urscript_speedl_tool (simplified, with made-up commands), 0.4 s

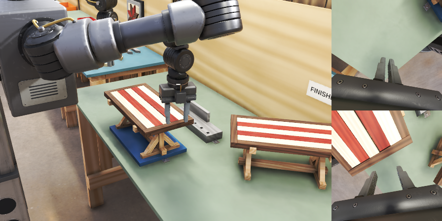R 41 514 937, 0 100 0, 97 0 22, 50. L -256 510 1472, 0 100 0, -51 0 -86, 9. Base. Camera 714, 0 46 89, 100 -1 0

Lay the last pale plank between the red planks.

right: speedl(in_tool([-0.210, 0.078, -0.004, 0.00, -0.01, 0.30]), a=5)
right: rq_move(140)
left: speedl(in_tool([0.000, 0.000, 0.000, 0.00, 0.00, 0.00]), a=5)
left: rq_move(234)
set_base([0.000, 0.000, 0.000])
